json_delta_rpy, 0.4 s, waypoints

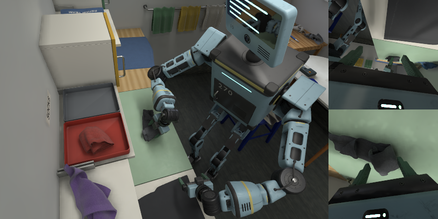R 454 -219 45, 18 -37 -91, 18 92 -34, 76. L 501 134 79, -36 -66 -67, 88 -48 0, 110. Base. Camera 923 271 1012, -49 -45 -75, -75 66 10

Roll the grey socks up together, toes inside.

{"right": {"position": {"x": -0.1, "y": -1.8, "z": -15.7}, "grip": 0.59}, "left": {"position": {"x": 0.1, "y": 0.0, "z": 0.1}}, "base": {"forward": 0.1, "left": 0.0, "turn_left": 0.0}}
